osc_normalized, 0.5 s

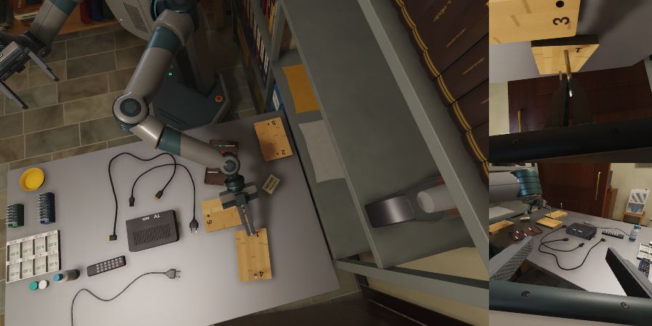R 570 -35 269, 25 94 -23, 95 -28 -13, 128. L 607 821 92, 57 65 -49, -75 66 0, 7. Base. Camera 653 823 1053, -25 -14 -96, -49 87 0

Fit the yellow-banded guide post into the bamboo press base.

[0.000, 0.000, 0.000, 0.000, 0.000, 0.000, -1.00, 0.001, 0.000, 0.011, 0.004, 0.004, 0.001, 0.47, 0.000, 0.000, 0.000]
